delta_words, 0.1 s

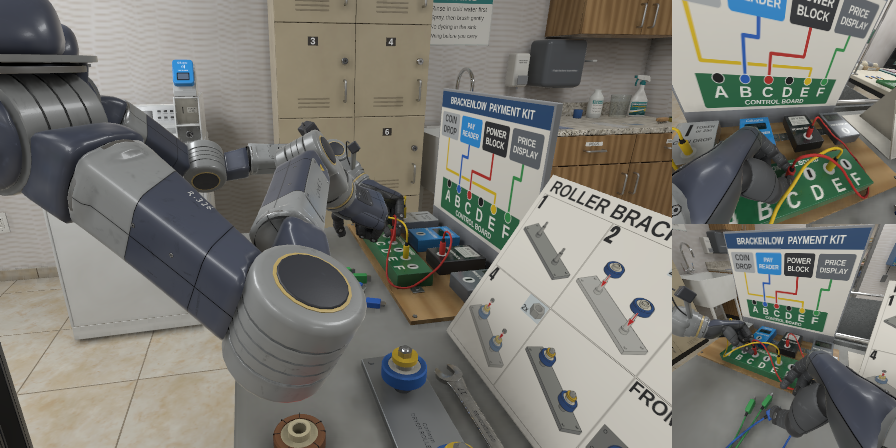R 33 287 740, -16 82 55, 96 0 28, 15, tips 15 26 124, 15 68 125, 7 44 74, -10 40 66, -21 39 60. L 130 359 921, 12 72 -68, -98 -3 -20, 0, tips 15 -36 125, 16 -56 126, 7 -45 63, -10 -43 56, -22 -41 51. Base. Camera 426, 0 35 94, 100 0 0

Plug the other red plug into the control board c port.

R right 0t500499500i500500500m500500500r500500500l500499500 L left 1 down 2 near 1 tipaway 0t500494497i501505497m500501505r500502504l501501503 B500500500
